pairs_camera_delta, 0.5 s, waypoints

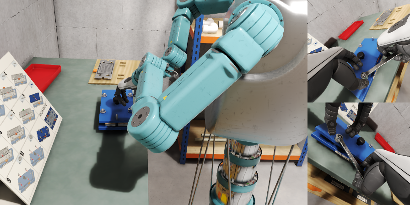R -36 -1 1221, -5 87 49, -100 -8 5, 0, tips 18 40 106, 19 51 107, 7 44 68. L -80 3 1105, 5 77 64, 88 26 -39, 38, tips 15 -20 124, 24 -74 125, 6 -73 125. Base. Camera 635, 5 -87 -49

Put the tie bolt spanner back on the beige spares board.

R: position x=+3 y=+0 z=-2 rotation rx=-0.1 ry=+1.9 rz=+1.0 grip=+1 thumb thumb_x=+0 thumb_y=+2 thumb_z=-1 index index_x=+0 index_y=-1 index_z=-1 middle middle_x=+0 middle_y=+0 middle_z=+0 | L: position x=+0 y=+8 z=+4 rotation rx=+0.5 ry=-0.1 rz=+1.5 grip=-8 thumb thumb_x=+0 thumb_y=-4 thumb_z=+0 index index_x=+0 index_y=+5 index_z=+0 middle middle_x=+0 middle_y=+4 middle_z=+0 | base forward=+0 left=-1 turn_left=+0.0
